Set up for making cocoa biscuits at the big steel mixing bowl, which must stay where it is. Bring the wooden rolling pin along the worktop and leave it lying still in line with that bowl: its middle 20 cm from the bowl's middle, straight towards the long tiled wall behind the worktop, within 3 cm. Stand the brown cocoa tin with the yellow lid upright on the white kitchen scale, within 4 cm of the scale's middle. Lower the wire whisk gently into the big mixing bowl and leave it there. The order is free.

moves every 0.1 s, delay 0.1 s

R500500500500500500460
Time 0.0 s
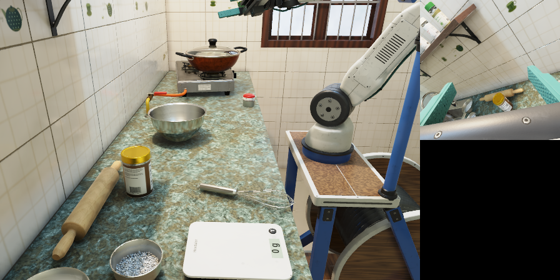C523 R512504524408516465475543587110

R497506494499500499460
R493515484496500498460
R490523474494499497500
R487530466493499495460
R485535463493500493482
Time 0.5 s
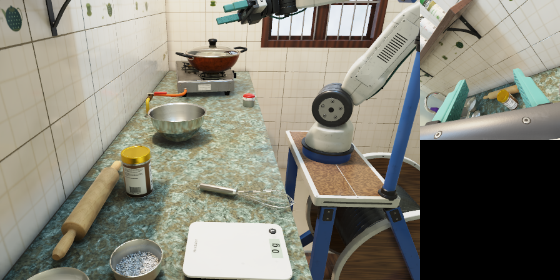C523 R509511516409518463476550583068

R485536462493500492500
R485537462495500491500
R487538463496501489500
R489540464498502488500
R491540464500502488500
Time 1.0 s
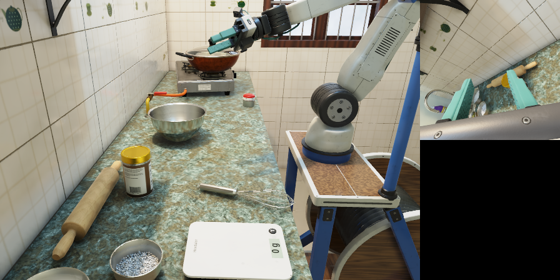C523 R501532495412530462487561578051

R493542464501503488500
R496543465502504487500
R498544467505504486500
R500544468507504487500
R502546468508504487500
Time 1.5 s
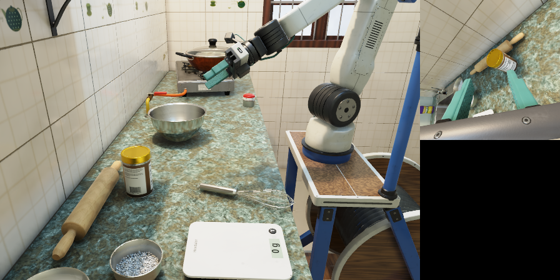C523 R498555476420552471507557582051

R505547469510505486500
R507546471511505487500
R509544473512505488500
R510543475513505489500
R511542477514505489500
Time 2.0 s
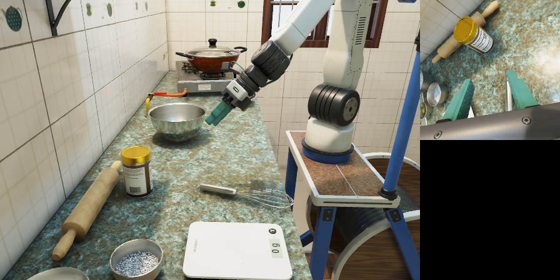C523 R503582459434575494529532590051

R511539479515505490500
R511537479515505491500
R510533482513505493500
R508527486511504495500
R505516491507503497500
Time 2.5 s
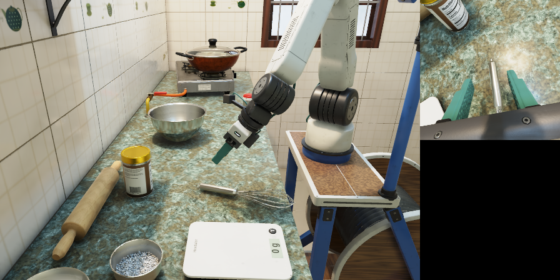C523 R508600449446582519539505592051

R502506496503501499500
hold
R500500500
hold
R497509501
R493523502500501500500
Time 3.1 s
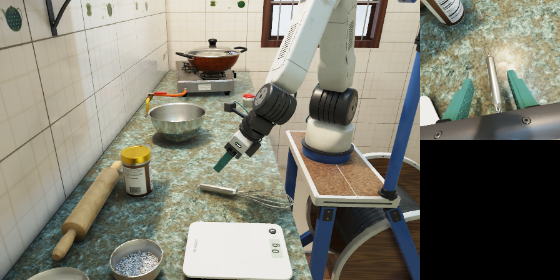C523 R509603448447582523541500591051

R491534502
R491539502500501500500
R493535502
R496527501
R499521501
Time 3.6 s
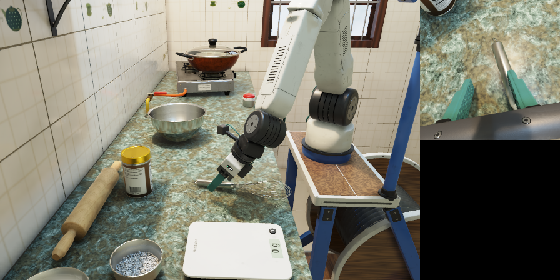C523 R504619448447581526542499591052

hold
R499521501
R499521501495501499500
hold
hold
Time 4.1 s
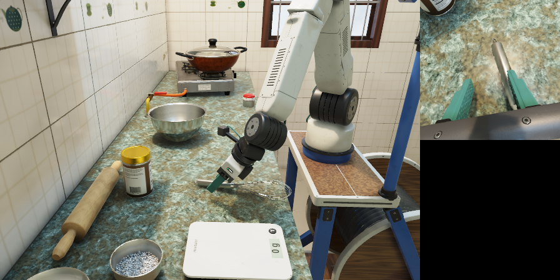C523 R505619449448580529542495591052

R499513501
R499501501
R498491506494498500500
R498483513496495500500
R498484515497493500500
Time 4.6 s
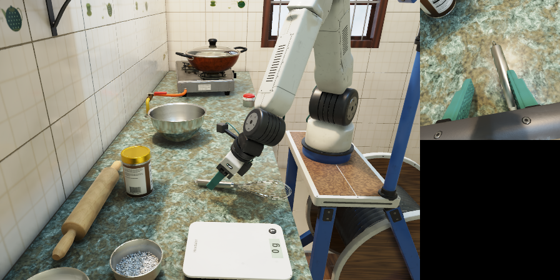C523 R504617450448582524540498592051

R498492515498493500500
R499498511499495500500
hold
hold
R500501500
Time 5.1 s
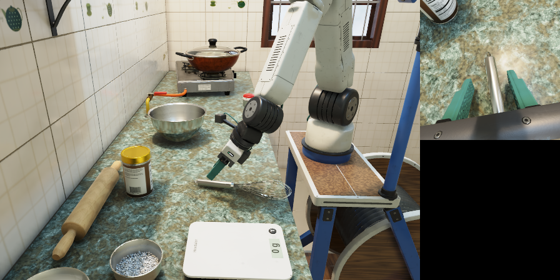C523 R503614456446582518532500595051

R499512500
R498522501
R498524501
R500519501
R500511500
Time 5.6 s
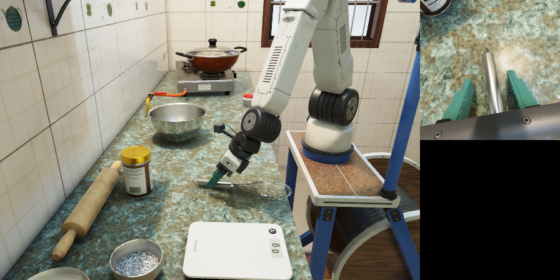C523 R503623456446582518532500595051

hold
R500500500500501500500
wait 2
R500500500500500500460
R500500500500500500460
R500500500500500500460
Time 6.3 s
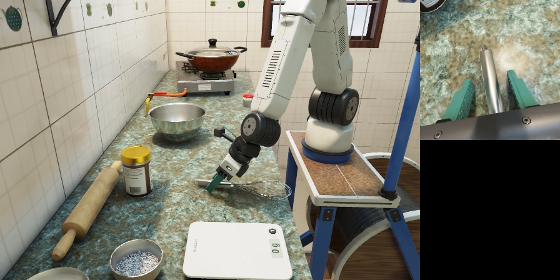C523 R503624456446582519533500594051

hold
R500500500500500500469
hold
R500497500
R500484502501500501500
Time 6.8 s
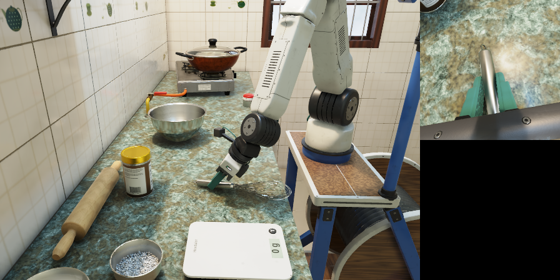C523 R503624456446582519533500594019

R499470503501501501500
R499461503501503501500
R499460503501503501500
R499475502
R499492501
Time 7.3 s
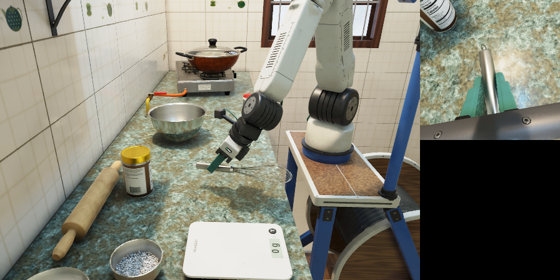C523 R502609457445581521536499593019

hold
hold
R499482503501501501500
R498463506501503502500
R495455514501505502500
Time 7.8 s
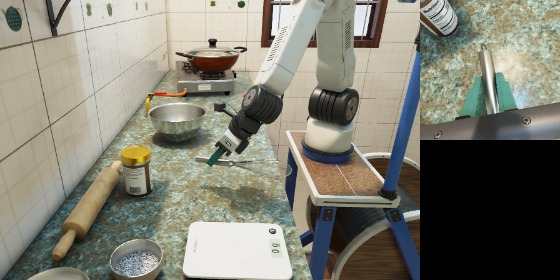C523 R502601458444580523537499593019

R491456523502506502500
R487463533502506502500
R484473541502507502500
R482484546502508502500
R481492549502509502500
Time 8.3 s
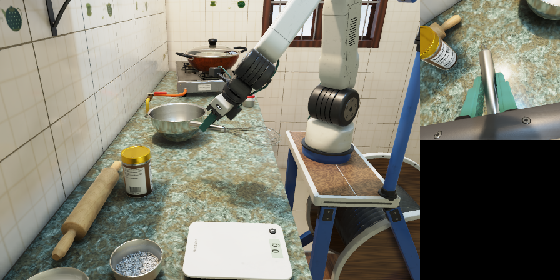C523 R495582475445577531547498588019

R480497550502508502500
R480498550501508502500
R481499550501508501500
R481499550502508501500
R481499550502508502500
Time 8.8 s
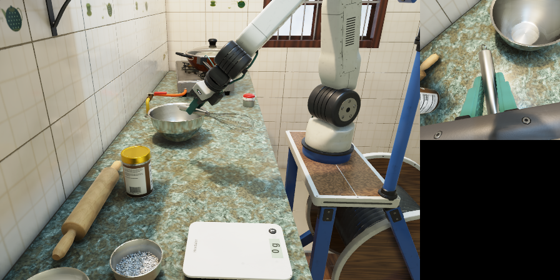C523 R485580500448576540559498581019

R481499550501508502500
R481499551501507502500
R480500550501507501500
R480499550502508501500
R481499550502508502500
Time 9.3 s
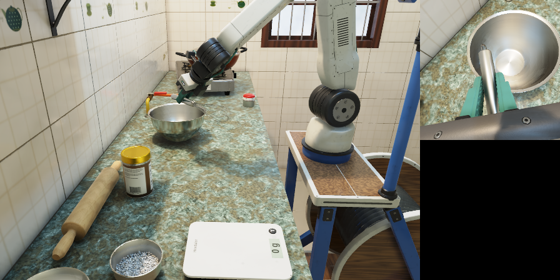C523 R473580530454573550571498570019

R481499550501508502500
R480499549501508502500
R480499550501508502500
R481499550502508501500
R481500550502507501500
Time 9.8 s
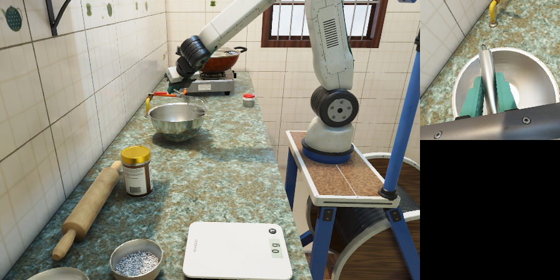C523 R464579555459571557580499560019

R481501549502507502500
R482503548505507504500
R483507543509507506500
R489510528513505507500
R495512512514502508500
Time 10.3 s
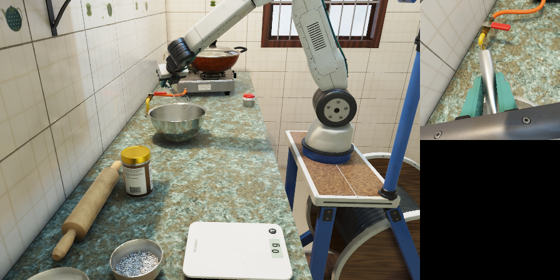C523 R454580581463564568588500548019

R498512502513500508500
R499513499512500506500
R500515498509500504500
R500518499506500503500
R500516499
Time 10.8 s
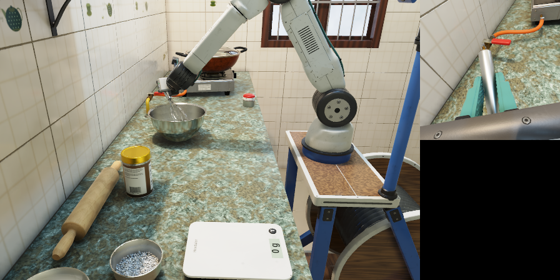C523 R453587584458542580589500546019

R500512499
R501506500
R500502500
hold
hold
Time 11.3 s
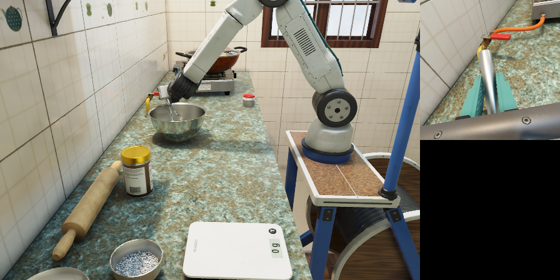C523 R452593584458540581589500546019

R500500500500500500540
R500500500500500500540
R500500500500500500540
R501499500500500500540
R501499500500500500540
R500500500500500500540
R500500500500500500540
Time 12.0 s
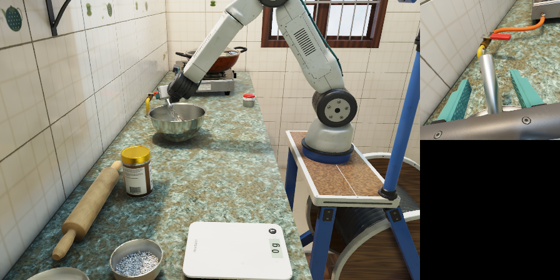C523 R453592584458540581589500546075

R500500500500500500520
hold
hold
R501498499
R503488494
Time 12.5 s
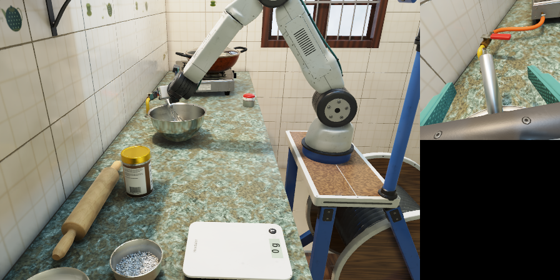C523 R453592584458540581589500546110

R506476488
R509465482
R510459477500499500500
R509464467500495499500
R507476458500492499500
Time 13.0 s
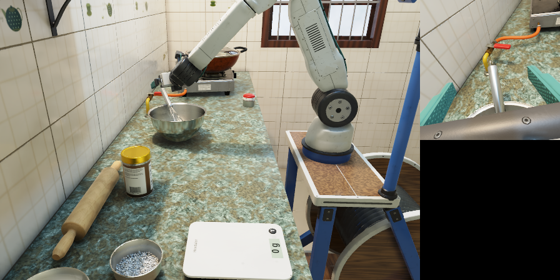C523 R457575572455540580587499549110

R503490451499489499500
R500501448499486498500
R499507447499484498500
R499510447498484498500
R499510447498485498500
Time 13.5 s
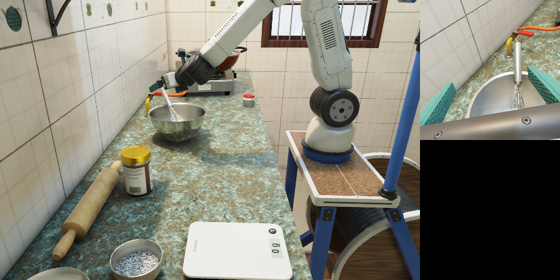C523 R458574547439542567574498568110

R499510446499485498500
R500510446499484498500
R500510446498484497500
R500509446498485497500
R500509446498485498500
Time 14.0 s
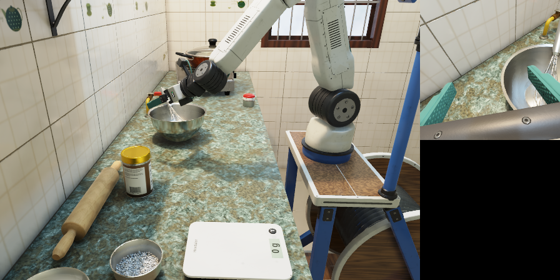C523 R458579517425547546551497586110

R500510446498485498500
R500510445498485498500
R500510445499485498500
R501510446499485498500
R501510446498486498500
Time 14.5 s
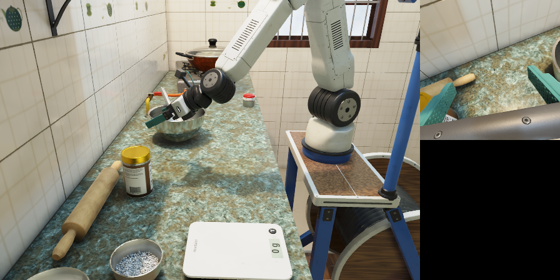C523 R459585487417551523525497597110

R501509446498486498500
R501509446499486497500
R502508448499487498500
R501507456499489498500
R501506467499492499500
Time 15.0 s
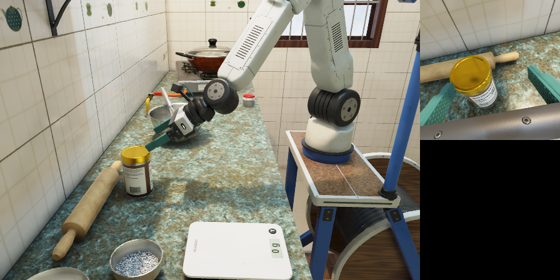C523 R460590456416555500499499600110

R501503482499495499500
R500501494
hold
hold
R495513501
R490528501
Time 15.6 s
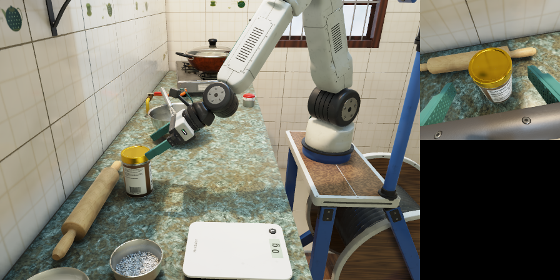C523 R460591451417555496495500600110

R486539501
R485543501
R484543500
R484537500
R487529500
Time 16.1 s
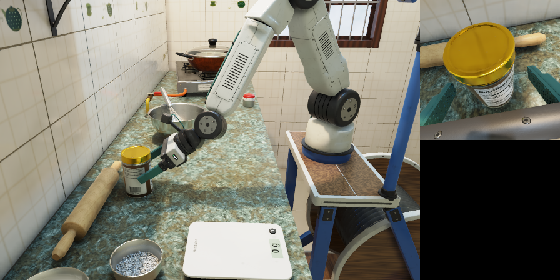C523 R452613451417556496495500600110

R490519500
R495510500
hold
hold
hold
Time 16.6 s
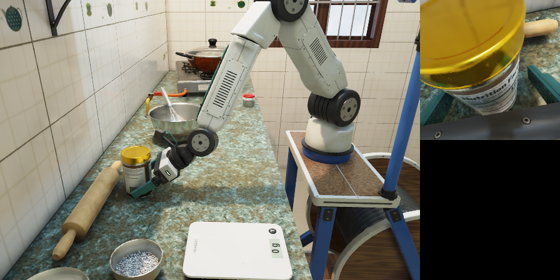C523 R448620451417555496495500600110

hold
R500500500500501500461
hold
hold
hold
hold
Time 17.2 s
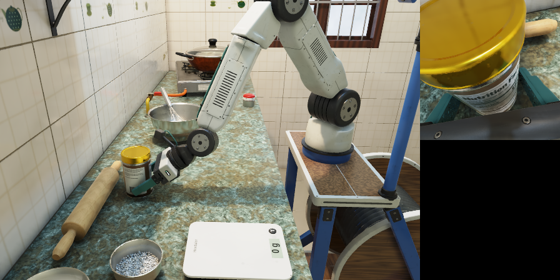C523 R448621451417555496495500600076

hold
R500498500
R500489500
R500479500
R501474500
R500473500
